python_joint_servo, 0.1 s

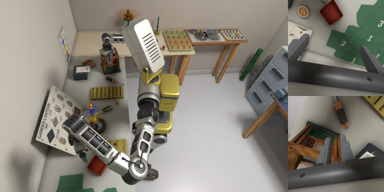R joints 73 81 -65 103 89 -98 52, 387 -429 999, 0 0 -100, 52 86 0, 19. L joints 147 80 -119 109 -72 112 -131, 335 396 1140, 0 0 -100, -33 94 0, 110. Torso joints 425. Base. Camera 86 732 1925, -1 -65 -76, -100 -5 5
right.servo_j([1.268, 1.416, -1.140, 1.799, 1.553, -1.708, 0.914])
right.gripper.move(0.019)
left.servo_j([2.562, 1.392, -2.075, 1.896, -1.256, 1.960, -2.278])
left.gripper.move(0.110)
torso.move(0.425)
base.move(0.000, 0.000, 0.000)

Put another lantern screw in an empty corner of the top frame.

right.servo_j([1.298, 1.344, -1.215, 1.898, 1.539, -1.673, 0.936])
left.servo_j([2.561, 1.393, -2.076, 1.897, -1.256, 1.959, -2.279])
